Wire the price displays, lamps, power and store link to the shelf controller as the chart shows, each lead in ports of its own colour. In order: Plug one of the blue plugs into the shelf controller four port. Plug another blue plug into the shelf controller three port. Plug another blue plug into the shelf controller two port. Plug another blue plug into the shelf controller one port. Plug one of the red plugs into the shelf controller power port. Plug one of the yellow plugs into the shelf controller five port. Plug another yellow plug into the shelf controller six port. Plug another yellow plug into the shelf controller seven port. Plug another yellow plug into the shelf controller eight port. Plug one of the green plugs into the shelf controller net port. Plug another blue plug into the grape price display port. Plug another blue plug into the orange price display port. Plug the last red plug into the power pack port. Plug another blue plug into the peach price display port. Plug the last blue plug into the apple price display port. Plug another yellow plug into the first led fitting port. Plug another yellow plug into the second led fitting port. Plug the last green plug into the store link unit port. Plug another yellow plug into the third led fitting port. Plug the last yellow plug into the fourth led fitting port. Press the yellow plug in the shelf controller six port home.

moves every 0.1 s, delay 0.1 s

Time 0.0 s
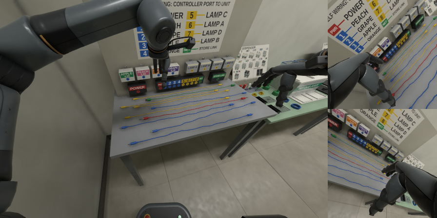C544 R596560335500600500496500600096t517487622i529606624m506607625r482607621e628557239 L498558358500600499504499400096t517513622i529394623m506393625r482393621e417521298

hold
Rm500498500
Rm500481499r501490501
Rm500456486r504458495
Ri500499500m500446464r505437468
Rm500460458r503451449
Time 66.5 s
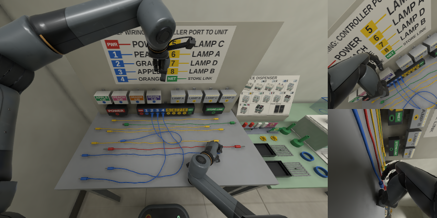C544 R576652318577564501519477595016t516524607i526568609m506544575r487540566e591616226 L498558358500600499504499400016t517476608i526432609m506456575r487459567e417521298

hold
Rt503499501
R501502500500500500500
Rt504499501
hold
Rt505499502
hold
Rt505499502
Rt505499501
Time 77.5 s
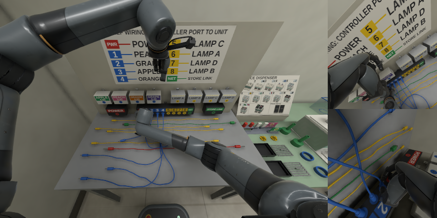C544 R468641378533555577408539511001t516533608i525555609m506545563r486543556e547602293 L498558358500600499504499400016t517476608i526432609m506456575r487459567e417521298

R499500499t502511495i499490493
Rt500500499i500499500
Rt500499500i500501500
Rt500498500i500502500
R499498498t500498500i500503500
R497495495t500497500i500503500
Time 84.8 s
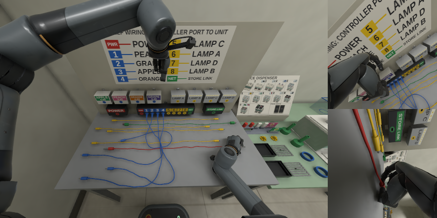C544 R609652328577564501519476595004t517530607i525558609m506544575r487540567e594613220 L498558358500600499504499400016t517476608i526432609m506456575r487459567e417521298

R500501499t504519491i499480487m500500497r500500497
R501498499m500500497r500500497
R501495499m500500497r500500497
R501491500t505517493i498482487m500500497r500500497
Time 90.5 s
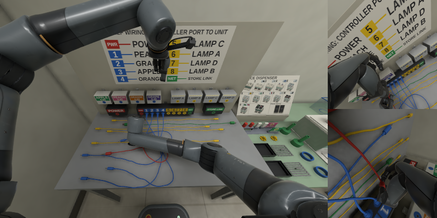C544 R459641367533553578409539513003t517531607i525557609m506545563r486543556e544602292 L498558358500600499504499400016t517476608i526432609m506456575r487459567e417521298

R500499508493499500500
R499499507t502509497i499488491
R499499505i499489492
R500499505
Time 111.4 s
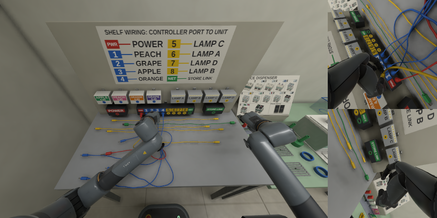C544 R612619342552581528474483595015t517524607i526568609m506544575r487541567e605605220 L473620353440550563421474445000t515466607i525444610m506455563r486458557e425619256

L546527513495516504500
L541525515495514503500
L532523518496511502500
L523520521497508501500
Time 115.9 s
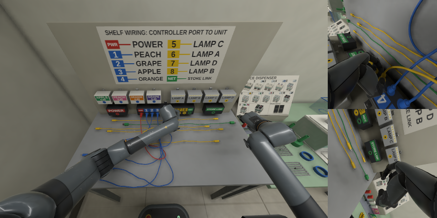C544 R612619342552581528474483595015t517524607i526568609m506544575r487541567e605605221 L507641380461560570410460484001t516468608i525445608m506455563r486457557e439605286

L497500506i498518487
hold
L497500506500500500500
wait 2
L499500503
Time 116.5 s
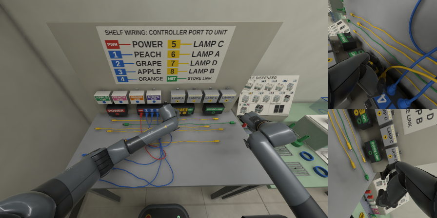C544 R612619342552581528474483595015t517524607i526568609m506544575r487541567e605605221 L507641380462560571409461484001t516468608i525445608m506455563r486457557e439605286

L500500500
R500500501 L501500499
L500500498
L500500498t504481490i499517488
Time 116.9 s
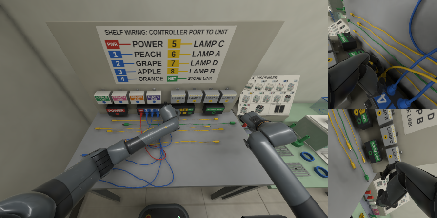C544 R612619342552581528474483595015t517524607i526568609m506544575r487541567e605605220 L507641379462560571410461484001t516468608i525445609m506455563r486457557e439605285

Lt504484492i499515490r500500499
Lt504482490i499516488
Lt505480489i499518487
Lt505479488i499519486
Lr500500501
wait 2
Lt502489495i499510494
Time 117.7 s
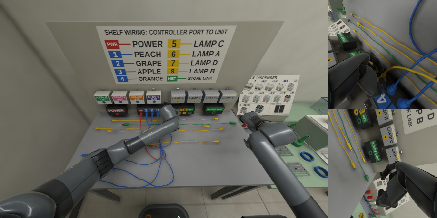C544 R612619342552581528474483595015t517524607i526568609m506544575r487541567e605605220 L507641379461560570410461484001t516467608i525445609m506455563r486457557e439605284

L501500500t500500499i500501500r500500499
Lt500501500i500499500
Lt500502500i500498500
L501498498t500502500i500497500
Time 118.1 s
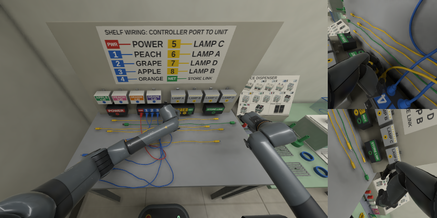C544 R612619342552581528474483595015t517524607i526568609m506544575r487541567e605605220 L507641380462560570410461484002t516469608i525445609m506455563r486457556e439605285

L503495495t500503500i500497500
L506490491t501508501i501490500m500501504r500502504
L508485486i501489500m500502507r500501505
L509478478t501504500m500502507r500500506
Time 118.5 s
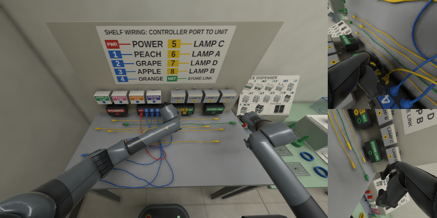C544 R612619342552581528474483595015t517524607i526568609m506544575r487541567e605605220 L508639377462560570409461484009t516473608i525439609m506455564r486457557e439605284

L506474473500499500500t501500499m500500506r500501506
L494476471501496498500m500499505
L480481474502491496500r500502504
L463490483503484494500
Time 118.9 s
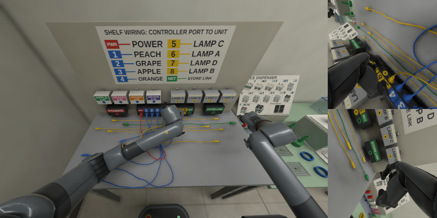C544 R612619342552581528474483595015t517524607i526568609m506544575r487541567e605605220 L509627365460560570409463480016t517476608i526431609m506456574r487459565e437607281

L449498493503479492500
L443502498504477491500
L442502499504477491500
L442502498504477491500
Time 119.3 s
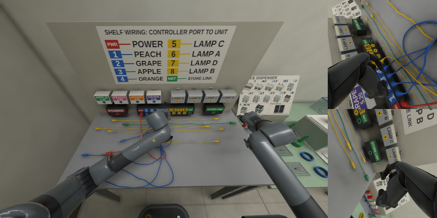C544 R612619342552581528474483595015t517524607i526568609m506544575r487541567e605605220 L486626361448562559416476451016t517476608i526431609m506456574r487460567e428613270

L442502498505477491500
L442501499505477491500
L441501499504477491500
L442502499504477491500
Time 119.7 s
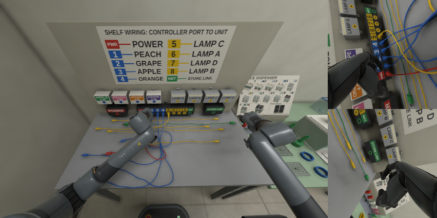C544 R612619342552581528474483595015t517524607i526568609m506544575r487541567e605605220 L463627359440566545433490426016t517476608i526431609m506456575r487460567e420617258

L442502499505477491500
L442501499505477491500
L442501499504477491500
L441501499504477491500
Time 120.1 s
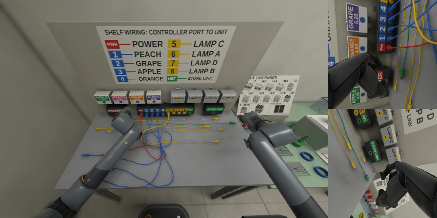C544 R612619342552581528474483595015t517524607i526568609m506544575r487541567e605605220 L437628358437573528462503407016t517476608i526431609m506456575r487460567e417619249

L441501499504477492500
L441501499504477492500
L441501499505478491500e497499500
L441501499505478491500e496498503
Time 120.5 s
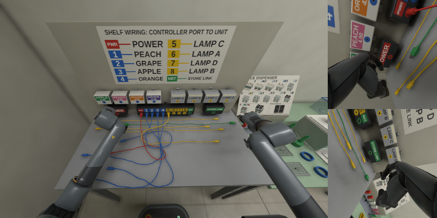C544 R612619342552581528474483595015t517524607i526568609m506544575r487541567e605605220 L407629356442581509502513401016t517476608i526431609m506456575r487460567e417619245

L444501499504479492500e498497507
L458501499503484494500e499497507
L473500500502489496500
L488499500
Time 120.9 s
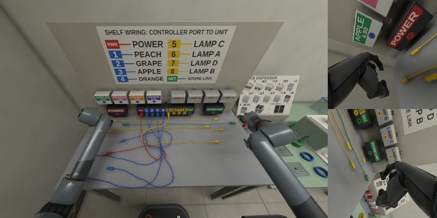C544 R612619342552581528474483595015t517524607i526568609m506544575r487541567e605605220 L386630354451587498531516406016t517476608i526431609m506456575r487460567e416618247

L497499500
L500500500500500500500
hold
hold
hold
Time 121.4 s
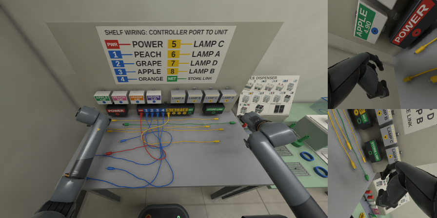C544 R612619342552581528474483595015t517524607i526568609m506544575r487541567e605605220 L384630354452588497534516407016t517476608i526431609m506456575r487460567e416618248

hold
L502506500500500504500
L502515500500500508500
L503527500499500514500
L505535501498500519500
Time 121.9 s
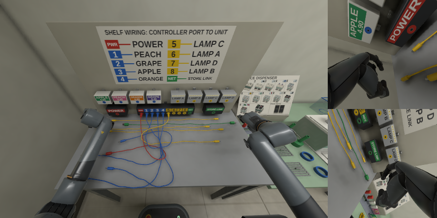C544 R612619342552581528474483595015t517524607i526568609m506544575r487541567e605605220 L385635354444583497533519407016t517476608i526431609m506456575r487460567e416618247

L505537501498500519500
L504533501499500515500
L502527500499500509500
L501520500500501504500
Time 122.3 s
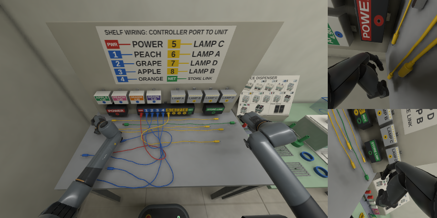C544 R612619342552581528474483595015t517524607i526568609m506544575r487541567e605605220 L386649354425566494527523407016t517476608i526431609m506456575r487460567e418619246

L500512500500501502500
L500507500
L500504500
hold
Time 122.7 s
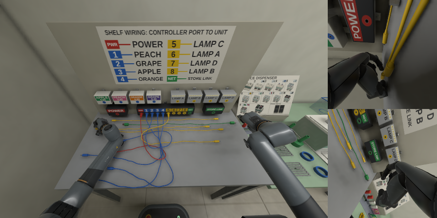C544 R612619342552581528474483595015t517524607i526568609m506544575r487541567e605605221 L386654354423564495526523406015t516476607i526431609m506456575r487460567e418619247

hold
Lt503501501
hold
hold
Lt504501501
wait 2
Lt502496500i500505499
Lt501495500
Li499505500
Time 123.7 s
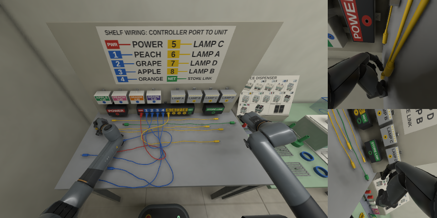C544 R612619342552581528474483595015t517524607i526568609m506544575r487541567e605605221 L386653355423564495526523406015t516475608i526432609m506456575r487460567e418619247

Li499505500
Li500505500
Lt502498500i500505500
Lt502497500i500505500
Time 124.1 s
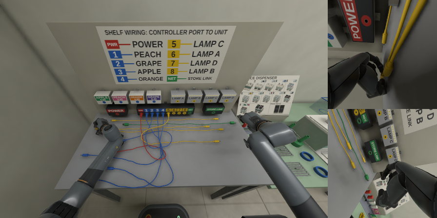C544 R612619342552581528474483595015t517524607i526568609m506544575r487541567e605605220 L386654354423564495526523406006t516471607i525440609m506456575r487460567e418619247

Lt501497500i499505500
Lt501497500i500505500
Lt501501500i500501500
Lt501493497i499507496m500500499r500500499
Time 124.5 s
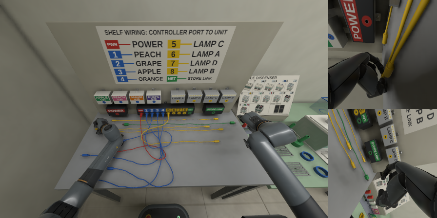C544 R612619342552581528474483595015t517524607i526568609m506544575r487541567e605605220 L386654355423564495526524406002t517469608i525443609m506456575r487460567e418619246

Lt502485492i499514490m500500497r500500497
Lt503480490i498518487
Lm500500497r500500497
L499500499t505480490i499520486m500500497r500500497
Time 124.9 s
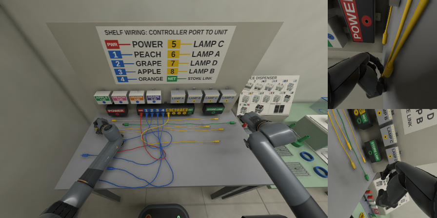C544 R612619342552581528474483595015t517524607i526568609m506544575r487541567e605605220 L386654355423564495526524406000t516467606i525444609m506456572r487460564e418619247

L499497499m500500497r500500497
L499493499t505481490m500500497r500500497
L499490500t505484493i499517488m500500497r500500497
L500491500t504489495i499513491m500500497
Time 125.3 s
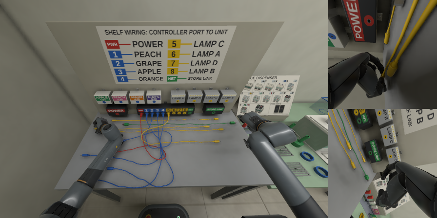C544 R612619342552581528474483595015t517524607i526568609m506544575r487541567e605605220 L386652354423564495526523406000t515466607i525444610m506456568r487460560e418619246

Lt503492497i499510493m500500497r500499497
Lm500500497r500499498
Lm500499498r500499499
hold
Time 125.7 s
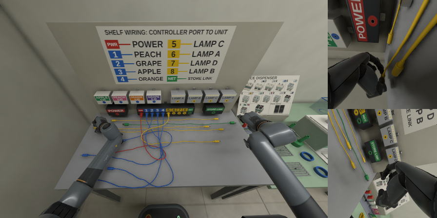C544 R612619342552581528474483595015t517524607i526568609m506544575r487541567e605605220 L386650354423564495526523406000t516467607i525444610m506456564r487459557e418619246

Lr500498500
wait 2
L500492500
L501483499
L506472498499502500500e494498499
L514463498498506502500
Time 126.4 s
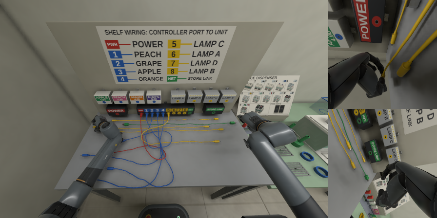C544 R612619342552581528474483595015t517524607i526568609m506544575r487541567e605605220 L387646354423564495526523406001t516467607i525444610m506455563r486457557e418619246

L526459496496512504500
L537459494494517505500t503491496i499512492
L543459494493519506500
L546460495493520507500t504488495i499513491
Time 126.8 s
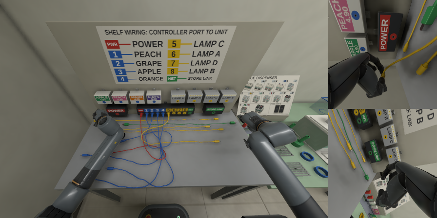C544 R612619342552581528474483595015t517524607i526568609m506544575r487541567e605605220 L397629353420560505508519402001t516467607i525444610m506455563r486457557e415619243

L546462495493521507500t504486494i499515489e492495506
L546465495492520506500t504484492i499517487
L546470496492520506500t505482491i499519486
L547476497493520506500t505480490i499520484
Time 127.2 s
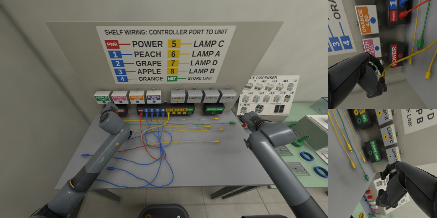C544 R612619342552581528474483595015t517524607i526568609m506544575r487541567e605605220 L417611352419554524476507403001t516467607i525444610m506455563r486457557e412617245

L548484498494519505500
L549490499494518505500
L549497500494517505500t505482491i499519485r500500499
L549504501493517505500
